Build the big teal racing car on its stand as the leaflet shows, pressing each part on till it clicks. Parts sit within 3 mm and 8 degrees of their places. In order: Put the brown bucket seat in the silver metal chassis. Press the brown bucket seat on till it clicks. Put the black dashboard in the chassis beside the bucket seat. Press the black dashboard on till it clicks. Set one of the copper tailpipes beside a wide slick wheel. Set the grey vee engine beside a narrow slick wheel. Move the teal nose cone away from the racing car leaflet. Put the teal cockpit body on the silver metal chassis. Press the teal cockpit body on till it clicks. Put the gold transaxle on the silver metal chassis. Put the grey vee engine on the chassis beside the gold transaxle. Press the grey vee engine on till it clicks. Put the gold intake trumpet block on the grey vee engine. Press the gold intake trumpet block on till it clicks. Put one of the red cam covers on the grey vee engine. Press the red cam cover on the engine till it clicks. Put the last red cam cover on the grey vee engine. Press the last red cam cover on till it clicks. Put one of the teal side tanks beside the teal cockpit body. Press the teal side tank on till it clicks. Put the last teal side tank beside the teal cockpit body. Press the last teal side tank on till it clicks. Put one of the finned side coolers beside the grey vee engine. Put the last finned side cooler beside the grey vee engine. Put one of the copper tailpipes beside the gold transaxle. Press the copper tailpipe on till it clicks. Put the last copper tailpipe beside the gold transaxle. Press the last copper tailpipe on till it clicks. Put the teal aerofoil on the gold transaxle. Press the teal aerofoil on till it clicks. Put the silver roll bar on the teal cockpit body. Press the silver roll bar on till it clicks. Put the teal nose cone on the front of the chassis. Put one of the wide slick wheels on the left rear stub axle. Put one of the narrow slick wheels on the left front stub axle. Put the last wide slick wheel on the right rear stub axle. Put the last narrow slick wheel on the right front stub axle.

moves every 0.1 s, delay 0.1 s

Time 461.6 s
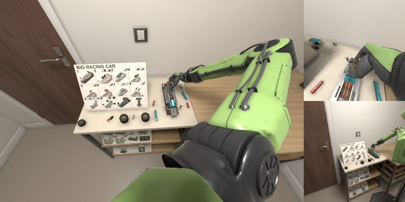C552 R532636391455589497489498599019t515523624i515571625m506543574r490540566e586545323 E462552

R499499500506487490500i500495500
R499499500506486490500t500504500i500495500
R499499500505485490500t500504500i500495500
R498498500505485490500t500504500i501495500
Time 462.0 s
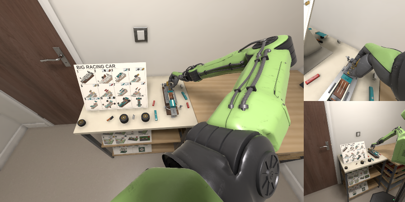C552 R532636391469595498470492595012t515527624i515565626m506543574r490540566e584543325 E462552

R498498500504486490500t500504500i501494500
R498499500504486490500t500504500i501494500
R498500500503487491500t500504500i500494500
R498500500502489493500t500504500i501494500
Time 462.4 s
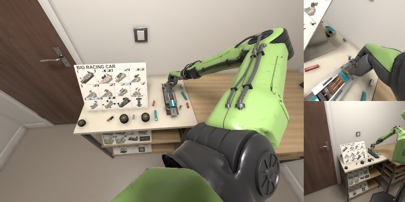C552 R532636391483599499450492586004t515532624i516558626m506543574r490540566e580540328 E462552

R499500500501491495500t500504500i501494500
R499499500501493496500t500504500i501495499
Rt500505500
Rt500505500
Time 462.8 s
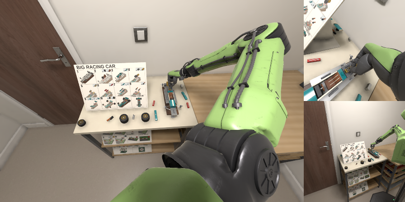C552 R531636392490600499440495579000t515537624i517551625m506543574r490540566e578538329 E462552

Rt500505500
Rt500503499
Rt500507497i501493498m500500499r500500499
R499500499t500505498i500495499m500500497r500500497
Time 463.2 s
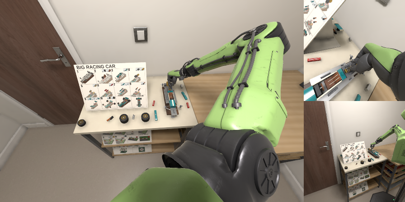C552 R531636392490600499440495579000t515540624i517552625m506543574r490540566e578538329 E462552

Rt500504499
R499500499m500500497r500500497
R499500499m500500497r500500497
Rt501505499i501495499r500501498
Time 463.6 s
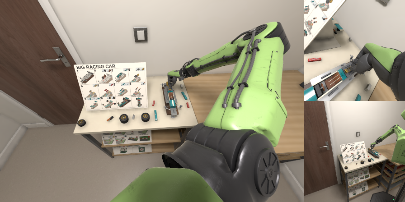C552 R531636391490600499440495580000t515540625i517551625m506543570r490540562e578538329 E462552

Rr500501498
hold
Ri501496499
R500500500t500505498
R500501500m500501499
R500503500
R500504500
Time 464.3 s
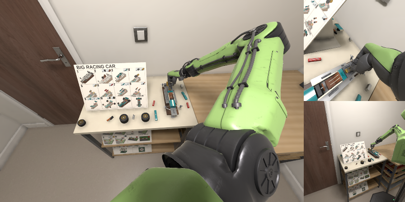C552 R531636391490600499440495580000t515540624i517551626m506544568r490541560e578538329 E462552

R500504500t501506498i501495498
R500506500t501513495i502488495
R500508500t502520491i503481491m500500498r500501498
R500502502m500500497e500500500
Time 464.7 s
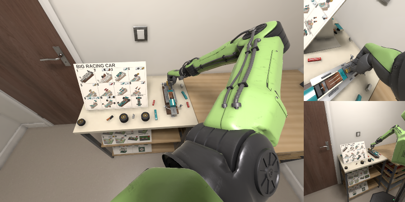C551 R531635392490600499439494579000t515539624i519549625m506544568r490541560e577538331 E462552

Ri502483492r500501497
Rt503519492i504484492m500500497
Rt503518492m500501498r500501498
Rt503517492i504485493m500501498
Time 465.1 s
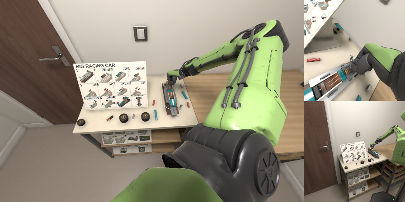C552 R531635392490600499439495579000t513541623i517549625m506544564r490543557e577538330 E462552

R500500500t503515493i504486493r499501499
R500498500t502506497i503495498m500501497r499501498
R500492500t501500499i501502500m500500498e500492500
R500484500t501499499i502502501m500499502r500499501e500484500
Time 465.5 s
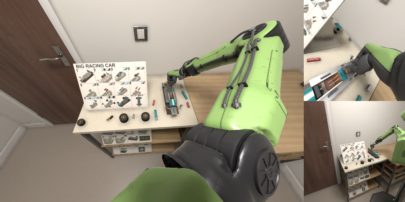C552 R531636392490600499440495580000t513540623i517550625m506546562r489544555e577537329 E462552

R500476499m500499504r501498503e501479499
R500471499t501501500i501499500m500499505r501498504e502477499
R500470499t500495502i499503501m500499511r500497510e502476499
R500474499i498502501e500477500
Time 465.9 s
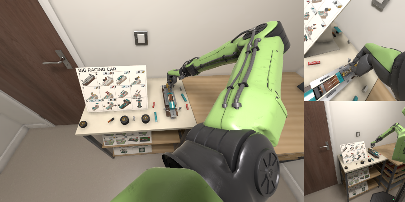C552 R531635392489599499439494579000t514539622i519552625m506544566r490542558e578536329 E462552

R501475498t500497501i498501500r500499506e500477500
R501475498t500501500e500477500
R501474498t501502500i500498499e500477500
R500473498i500499500e500477500
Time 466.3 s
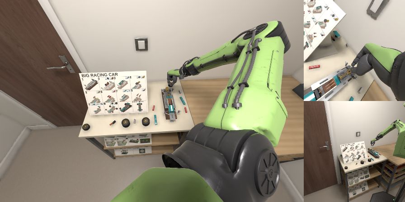C552 R531635392489599499439494579000t514536624i517553626m506544574r490540566e578536329 E462552

R500474498t501502501e500477500
R501478498i500499500e499477501
R501486498t501502499i501495498m500500499e499482501
Rt501510496i502487495m500500497r500501498e499491501
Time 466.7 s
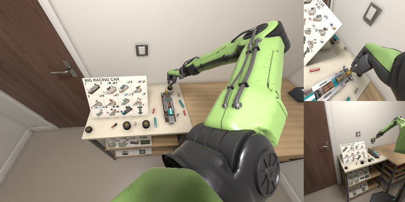C552 R531635392490599499439494579000t515538624i517552626m506544574r490540566e577537329 E462552

Rt502518493i503480492r500500497
Rt502515495i502485494m500500497r500500497
Rt501504498i501495498m500500497r500500497
Rt501503499i500500499m500500497r500500497
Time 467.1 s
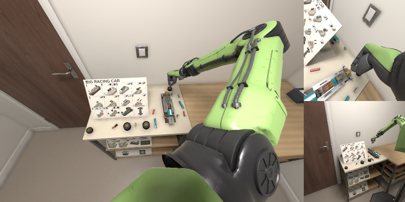C552 R531636392490600499440495580000t514538624i518547624m506544571r490540563e577538329 E462552

Ri500501500m500500497r500500497
R502500499500501501500t501503499r500500498
R510505498499504503500t500494501i499509502m500500501r500500501
R521512496498507505500t500479501i498524502m500500504r500500504
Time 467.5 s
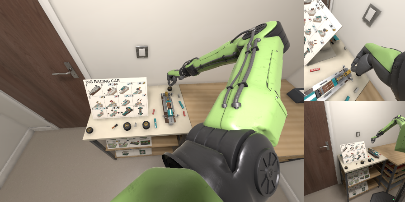C552 R532636392489599499440494580000t514539623i518551625m506544568r490540560e579539329 E462552

R532520492497511507500t500472501i498531501m500500506r500500506
R538526488497514509500t500477500i498526499
R538530484496516510500
R536532481496516510500
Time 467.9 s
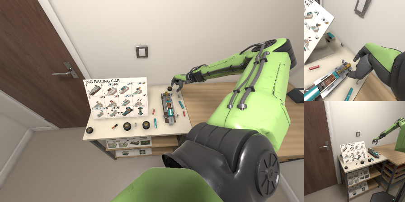C552 R544645388478597498456492589036t514512625i515582626m506544574r490540566e591552319 E462552

R533534477495515510500i500501500
R530536474495515510500t501500500i500499500
R526538471495515510500
R522538469495515510500
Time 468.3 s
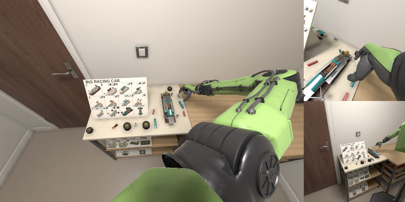C552 R557659378463593497478494597039t515510624i515584626m506544574r490540566e600568305 E462552

R516533471495512509500
R511527475496510507500
R506520481497507504500
R504515487498505503500
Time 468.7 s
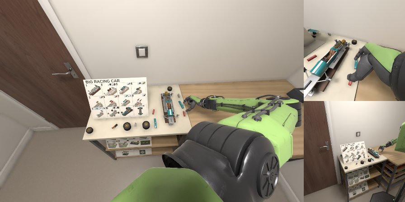C552 R563672367452588498494499600039t515510624i515583626m506544574r490540566e602580295 E462552

R502507493
hold
hold
R499500500
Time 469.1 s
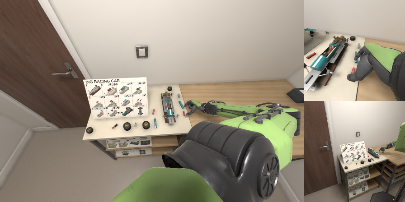C552 R564675365450587499497500600039t515510624i515583626m506544574r490540566e602582293 E462552

R499503500
R500510500e500510499
R500518500e500518500
R500524500e500524499
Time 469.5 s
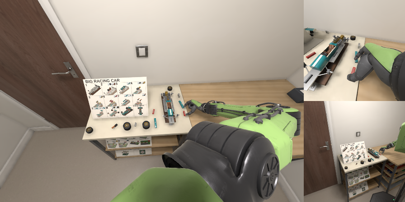C552 R564675365450587499497500600039t515510624i515583626m506544574r490540566e602583293 E462552

R500525501e500525499
R500521501e500521500
R499513500e500513501
R499504500
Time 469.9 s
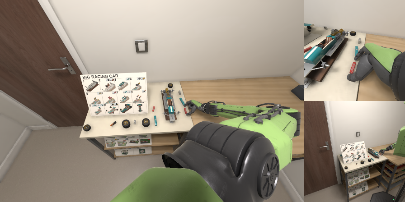C552 R564675365450587499497500600039t516510624i515583626m506544574r490540566e602582293 E462552

hold
hold
R500502499t498501500
hold
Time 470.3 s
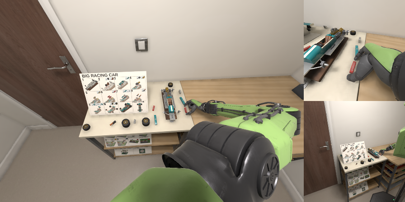C552 R564674365450587499497500600038t516511624i515583626m506544574r490540566e602581293 E462552

Rt499505500i500496500
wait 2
Rt499505500i500495500
hold
Ri500499500
Rt499504500i500501500
hold
Rt498504500
Rt499502500i500497500
Rt499510499i500489499m500500498r500500498
Rt499518498i501482498m500500497r500500497
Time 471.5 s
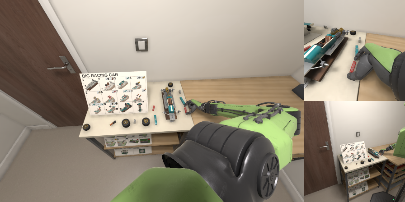C552 R564674365450587499497500600033t517514624i516581625m506544574r490540566e602581293 E462552

Rt500521496i502479496m500500497
Rt499520496i501481496m500500497r500500497
Rm500500497r500500497
Rm500500497
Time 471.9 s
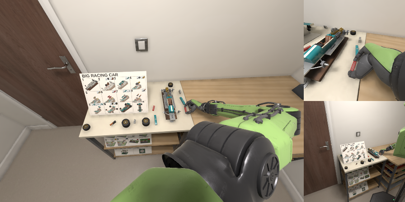C552 R564674365450587499497500600023t517521624i515574625m506544569r490541562e602581293 E462552

Rt500519496m500500497r500500497
R501498500499500500500
R500490500496497501500m500500497r500501497
R497480503493494503500
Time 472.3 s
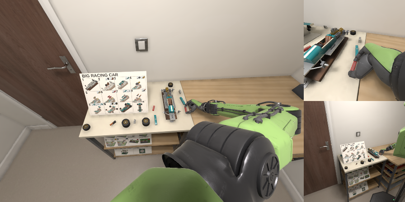C552 R564673365450586496496502600023t516521624i515574625m506544566r490541558e602579295 E462552

R493472508492493504500t500513497i502487498m500500497r500501498
R487468516494494504500t500507499i502493500m500501498r500501498
R479469525498497502500m500501498
R473470531501500499500i501492499r500501499
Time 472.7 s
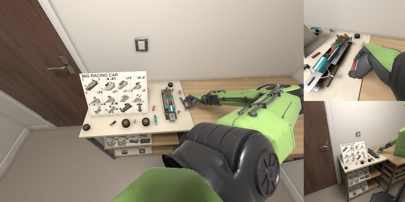C552 R559661371446583485488510599024t516521624i516575626m506545563r490542556e600567306 E462552

R469470532503501498500
R468469530504502498500
R468468528504503499500
R470470524504503499500
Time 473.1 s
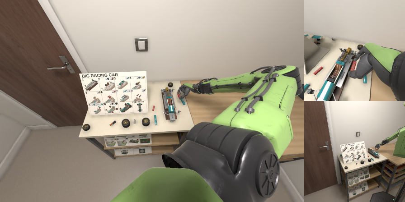C552 R546648384448585490491506599025t516520624i515575625m506545563r490543555e595557315 E462552

R473473520505502499500
R478479514504502499500
R484484510
R490489506502501500500
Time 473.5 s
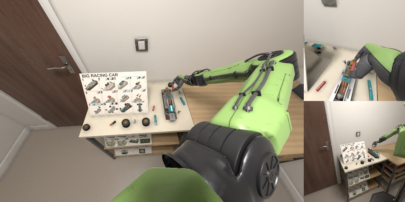C552 R536639390449586496493501600025t516520624i515575625m506545563r490543555e590550320 E462552

R495494503
hold
hold
hold
hold
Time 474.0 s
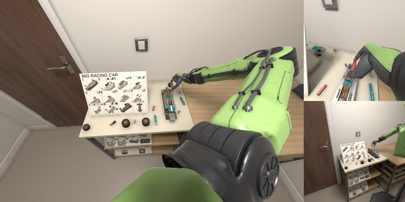C552 R535637391449586497494500600025t516520624i515575625m506545563r490543555e590550321 E462552

R501501499500500499500
R502502499500500498500
hold
hold
hold
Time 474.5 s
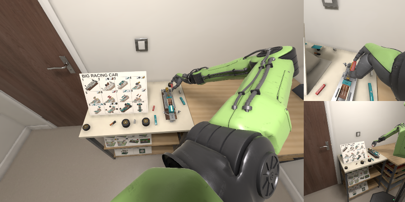C552 R536638391451587497494500600025t516520624i515575625m506545563r490543555e589549321 E462552

R499502500
R500508500t502508499e499507501
R500517500e499515501
R500524500e499521501
R499528500e500524500
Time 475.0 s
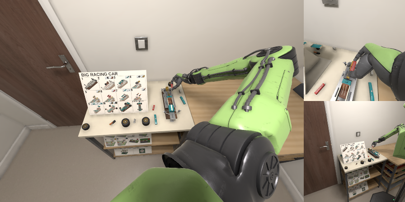C552 R536638391451587497494500600025t517520625i515575625m506545563r490543555e589551321 E462552

R499529500500500500500e500523500
R499527501e500523500
R499521502e499522501
R499512503e499515501
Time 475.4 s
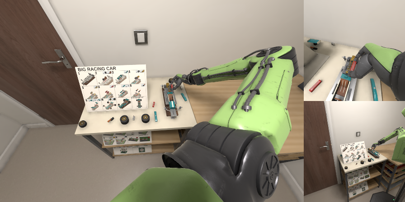C552 R536639391451587497494500600025t517520625i515575625m506545563r490543555e589550321 E462552

hold
hold
hold
hold
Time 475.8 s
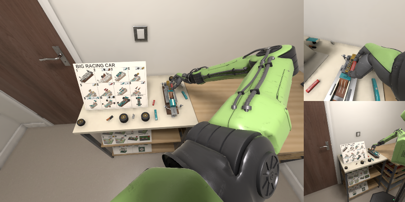C552 R536638391451587497494500600025t517520625i515575625m506545563r490543555e589549321 E462552

R500501499t499508499
hold
R499500499499500499500
hold
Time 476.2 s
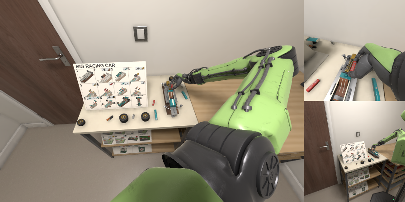C552 R535638391451587497494500600025t516520625i515575625m506545563r490543555e589549321 E462552

hold
hold
hold
hold
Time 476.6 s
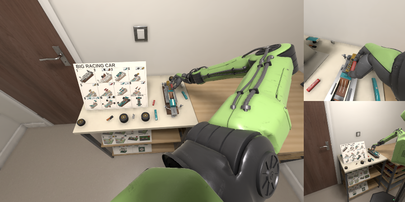C552 R535638391452587496494501600025t516520625i515575625m506545563r490543555e588548322 E462552

R500502500
hold
hold
hold
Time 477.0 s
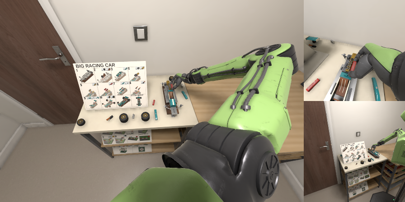C552 R535638391452587496494501600025t516520625i515575625m506545563r490543555e588548322 E462552

Rt501507499i500494499
Rt500503500i500497500
Rt500499500i500501500
Rt500498500i501502500
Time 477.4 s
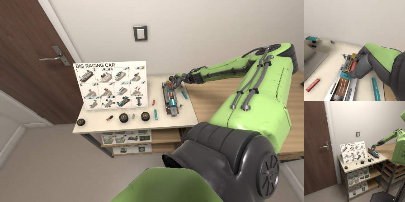C552 R535638391452587496494501600026t516520625i515576626m506545563r490543555e588548322 E462552

Rt500497500i501503500
Rt500496500i500503500
Rt500497500
Ri499500500
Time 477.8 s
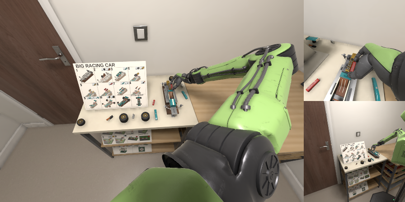C552 R535638391452587496494501600031t516516625i515579625m506545563r490543555e588548322 E462552

Ri500499500
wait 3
R500497499e501498499
R500494499t500499500m500500501e501495499
R500494500m500499505r500498505
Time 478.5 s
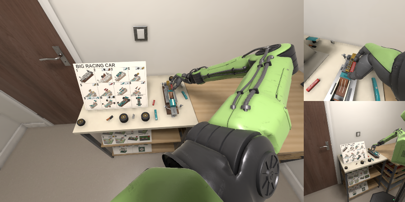C552 R535638391452587496494501600031t516515625i515578625m506545563r490543555e589548322 E462552

Rt499499500m500498507r500499506
Rm500498508r500500507
Rm500500506r500499506
Ri500501500m500501504
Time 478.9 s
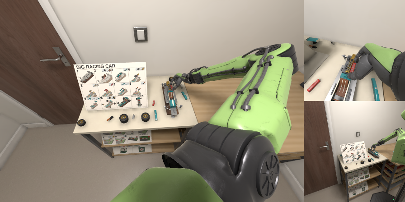C552 R535638391452587496494501600031t515515625i515578625m506543571r490541563e588548322 E462552

Rt500502500i500498500m500501503r500499503
Rt500510500i500490500
R501500500t500512500i500488500
R501500501t500512500i500488500
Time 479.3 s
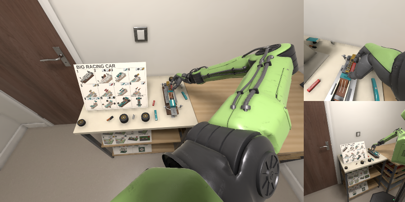C552 R536638391452587496494501600020t515522625i515571626m506544574r490540566e588548322 E462552

Rt500510500i500494500
Rt500504500i500499500
Ri500499500
Rt500505498i501492498m500500499r500500499
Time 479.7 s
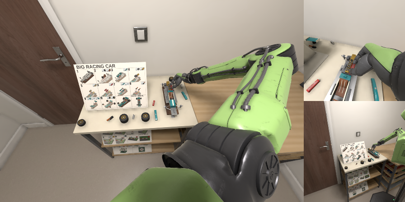C552 R536638391452587496494501600010t516530625i515566626m506544574r490540566e588548322 E462552

Rt501513496i502484496m500500497r500500497
Rt499500500i499499500m500500499r500499500
Rt500501500i500501500m500500501r500500501
Rt499494502i499507502r500500502
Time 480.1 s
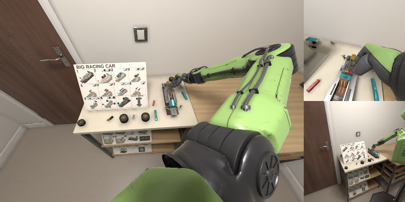C552 R536638391452587496494501600002t515535624i516559624m507544573r490540565e588548322 E462552

hold
hold
Rt500499500
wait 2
R500502500
R500503500
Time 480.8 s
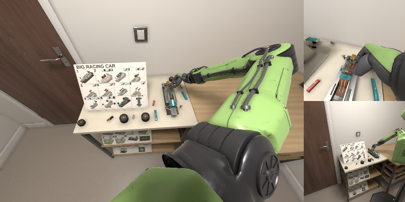C552 R536638391452587496494501600005t515532624i516561625m507544574r490540566e588548322 E462552

R500504500
R499505499
R499507499
R499509499t500505499i500496499m500500499r500500499
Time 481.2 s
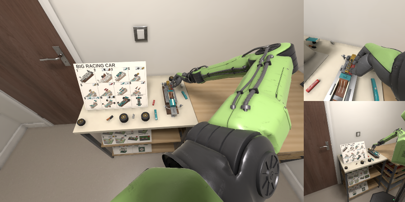C551 R536637392452587497494501600006t516532624i516561625m507544574r490540566e588548323 E462552

R500501502t500512497i501490497m500500497r500500497e500500500
Rt501517495i502486495
Rm500500497r500500497
Rt501508497m500500497r500500497
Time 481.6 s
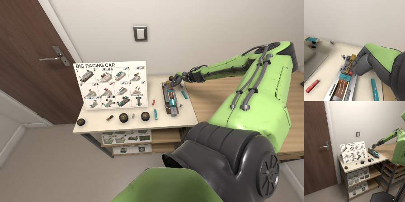C552 R536638392452587496494501600000t516541622i517552622m507544571r490540563e588548322 E462552

R500499498m500500497
Rt499491503i499509503m500500503r500500502
R499497501i498509503m500500505r500500505
R500500500
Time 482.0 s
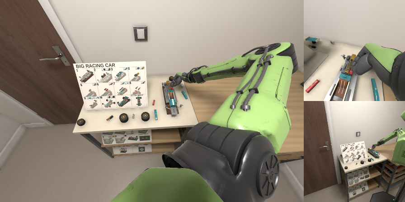C552 R536638392452587496494501600000t516539623i517555624m507544571r490540562e588547322 E462552

hold
R500502499
Rt499498500i500501500
Rt499498500
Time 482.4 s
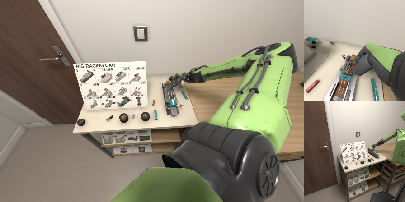C552 R536637392452587496494501600004t516533624i515561625m507544574r490540566e588548322 E462552

R500501500
R500498500e500497500
R500491500t498498500e500490500
R500482500t499499500e500483500
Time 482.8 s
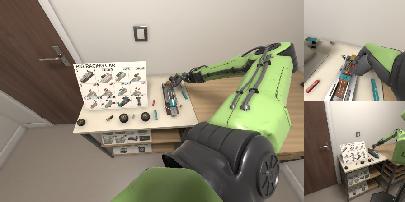C552 R536638392452587496494501600006t515532624i516561625m507544574r490540566e588548322 E462552

R500475499e500478500
R500470499t501501500e500476500
R500471499e500476500
R500473498e500476500
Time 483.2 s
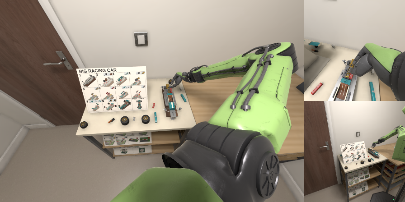C552 R536637393451587496493501600006t515532624i516561625m507544574r490540566e588547322 E462552

R501474497e500477500
R501474497e500477500
R501474497e500477500
R501473498e500477500
